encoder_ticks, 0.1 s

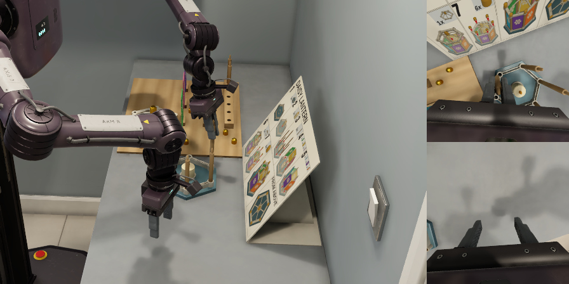R joints 65 45 -86 86 -75 -16 140, 481 -232 95, -1 0 -100, -19 -98 0, 64. L joints 77 35 -99 90 -62 -19 125, 541 126 134, 25 -7 -97, -27 -96 0, 11. Torso joints 850. Base. Camera 768 -1345 1123, -12 82 -57, 98 18 4
2788,2555,1071,3026,1196,1863,3638,64,2929,2443,924,3067,1347,1827,3473,11,850,0,0,2048

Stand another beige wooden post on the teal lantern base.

2788,2555,1071,3026,1196,1862,3638,64,2918,2433,922,3061,1362,1816,3468,0,850,0,0,2048
